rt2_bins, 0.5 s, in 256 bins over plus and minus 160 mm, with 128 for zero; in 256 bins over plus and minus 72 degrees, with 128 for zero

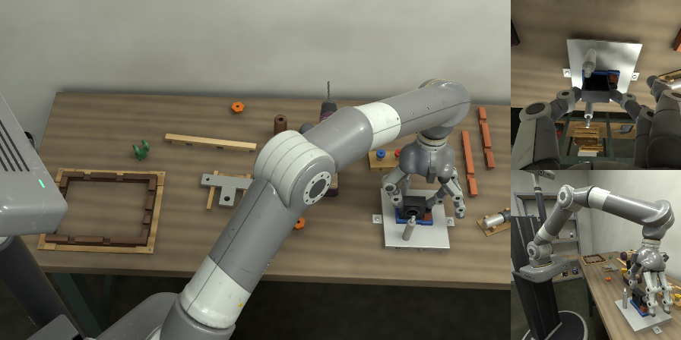R 689 -22 89, -12 -12 -98, 72 -70 0, 48, tips 0 -37 175, 30 94 176, 0 34 178, -30 94 176. Base. Camera -69 -349 1282, 38 43 -82, 74 -67 -1

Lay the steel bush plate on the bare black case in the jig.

0 128 128 157 128 128 128 91 128 107 128 128 146 118 128 150 128 128 146 118 128 128 128
